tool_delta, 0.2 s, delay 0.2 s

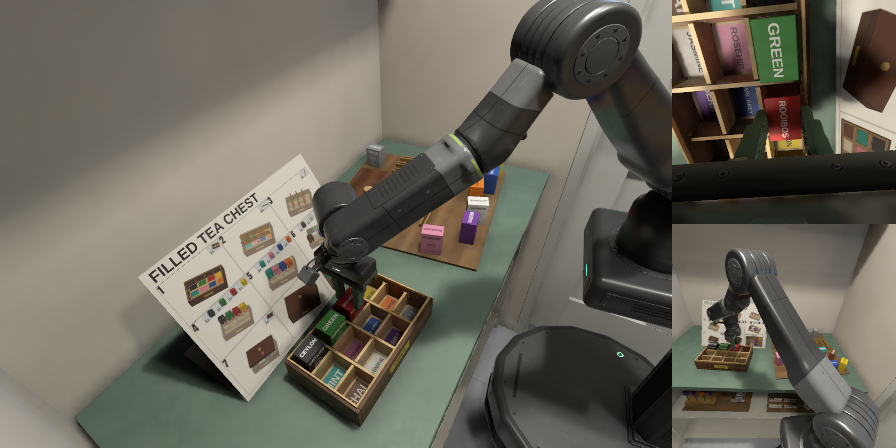R -38 587 470, 0 100 0, -80 0 60, 33. Base. Camera 667, -7 64 77, 99 11 0

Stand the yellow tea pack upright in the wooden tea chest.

R500500498500500500515 B500500500
